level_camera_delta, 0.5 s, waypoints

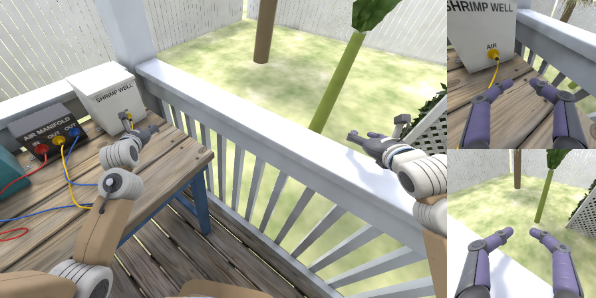R 398 393 406, 16 42 89, 99 -1 -17, 27, tips 0 -22 146, 0 22 147. L -277 467 510, -13 43 89, 96 -16 22, 28, tips 0 22 146, 0 -22 147. Base. Head 10 48. Camera 1379, 0 75 67, 100 0 0

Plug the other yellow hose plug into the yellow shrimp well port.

R500500500500500500501t500500501i500500500 L549490454501538517500t500500500i500500500
